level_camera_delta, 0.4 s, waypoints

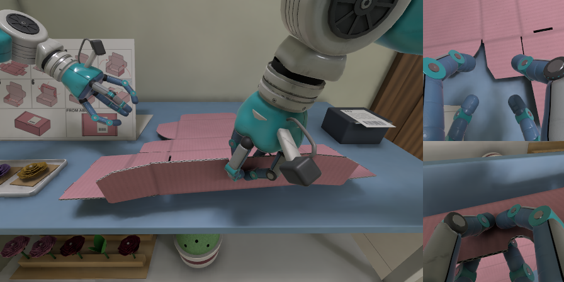R 51 185 211, -21 96 16, -67 -26 70, 0, tips 0 -8 122, 13 0 117, 0 5 122, -6 0 123. L -208 164 402, 71 70 6, 51 -46 -73, 51, tips 0 32 123, 32 0 123, 0 -32 123, -32 0 123. Base. Head 0 32. Camera 288, 0 53 85, 100 0 0

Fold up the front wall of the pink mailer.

R500495500500500500500t500522483i485500490m499468469r533500470 L500500500500500500501t500500500i500500500m500499500r500500500 B500500500
